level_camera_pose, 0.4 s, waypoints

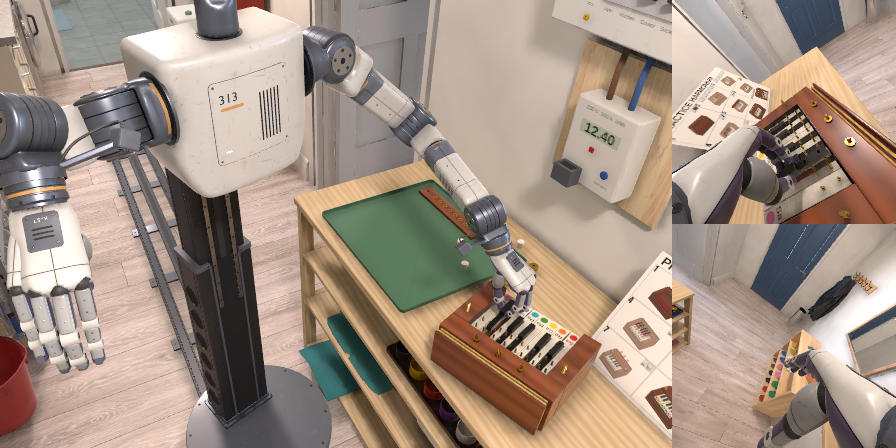R -281 479 439, 0 100 0, 37 0 -93, 96, tips 15 -12 123, 21 106 124, 4 106 125, -13 107 122, -28 104 102. L 386 917 873, -1 100 -4, -69 2 72, 7, tips 15 -34 124, 24 -57 125, 6 -56 125, -10 -43 56, -22 -42 51. Base. Camera 1056, 0 61 79, 100 0 0
R430620360500600500537500407096t500500500i500500500m500500500r500500500l500500500 L597729468499600496431502572007t500500500i500500500m500500500r500500500l500500500 B500500500

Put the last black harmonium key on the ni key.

L597730468500600496432503573000t501485495i498508497m500508496r500500501l501500500
